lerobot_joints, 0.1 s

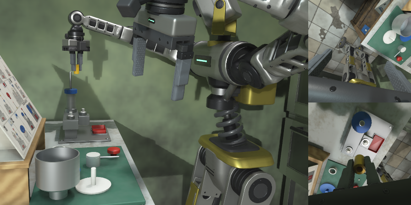R joints 115 61 -102 66 97 -104 60, 479 -464 299, 0 1 -100, -81 -58 0, 21. L joints 146 72 -124 93 -58 104 -136, 380 375 351, 0 -25 -97, 34 -91 24, 110. Torso joints 475. Base. Camera 544 894 416, -29 -94 -19, -96 29 4
{"right_j1.pos": 115.1, "right_j2.pos": 60.6, "right_j3.pos": -101.7, "right_j4.pos": 66.3, "right_j5.pos": 97.4, "right_j6.pos": -104.1, "right_j7.pos": 59.8, "right_grip.pos": 19, "left_j1.pos": 146.5, "left_j2.pos": 71.7, "left_j3.pos": -124.3, "left_j4.pos": 93.4, "left_j5.pos": -58.3, "left_j6.pos": 103.8, "left_j7.pos": -136.5, "left_grip.pos": 100, "t1.pos": 475.3, "forward.pos": 0.0, "left.pos": 0.0, "turn_left.pos": 0.0}

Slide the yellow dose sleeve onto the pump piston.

{"right_j1.pos": 115.8, "right_j2.pos": 54.2, "right_j3.pos": -102.6, "right_j4.pos": 48.1, "right_j5.pos": 95.3, "right_j6.pos": -105.9, "right_j7.pos": 46.3, "right_grip.pos": 10, "left_j1.pos": 146.5, "left_j2.pos": 71.7, "left_j3.pos": -124.3, "left_j4.pos": 93.4, "left_j5.pos": -58.3, "left_j6.pos": 103.8, "left_j7.pos": -136.5, "left_grip.pos": 100, "t1.pos": 474.8, "forward.pos": 0.0, "left.pos": 0.0, "turn_left.pos": 0.0}
